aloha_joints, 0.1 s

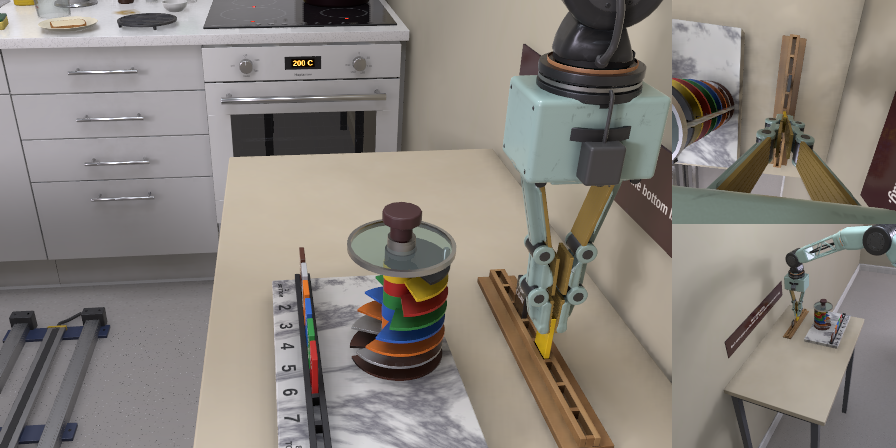R joints 11 58 60 0 62 77, 1026 -189 955, 0 0 -100, 100 4 0, 4. Torso joints 145. Base. Camera 779 -788 1377, 3 88 -47, 100 -4 0
[0.189, 1.018, 1.045, 0.002, 1.077, 1.337, 0.02, 0.145, 0.000, 0.000, 0.000]

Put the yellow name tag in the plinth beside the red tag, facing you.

[0.190, 0.981, 1.029, 0.003, 1.129, 1.335, 0.00, 0.145, 0.000, 0.000, 0.000]
